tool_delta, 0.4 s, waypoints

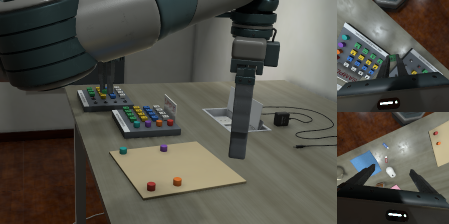R 133 251 672, 0 100 0, 21 0 98, 128. L -210 427 1555, 0 100 -1, -90 0 43, 22. Base. Camera 534, 2 31 95, 100 -5 0

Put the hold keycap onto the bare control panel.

R500500500500500500500 L427602509500499436478 B500500500
